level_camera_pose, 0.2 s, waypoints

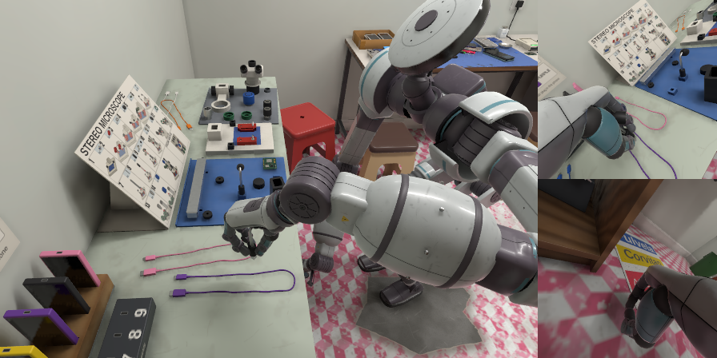R 134 1455 932, 6 99 11, -82 -1 58, 0, tips 24 49 132, 28 67 134, 9 56 78. L -38 565 435, 0 100 0, 94 0 -34, 6, tips 21 -43 152, 34 -68 154, 9 -71 153. Base. Camera 1478, 0 65 76, 100 1 0
R534864483506599511418499558000t500500500i500500500m500500500 L491641359500600500594500466006t500500500i500500500m500500500 B500500500

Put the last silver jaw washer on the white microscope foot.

R535863485507599515411500545000t501503498i501497498 L491641359500600500594500466000t502484495i497509497m500508496
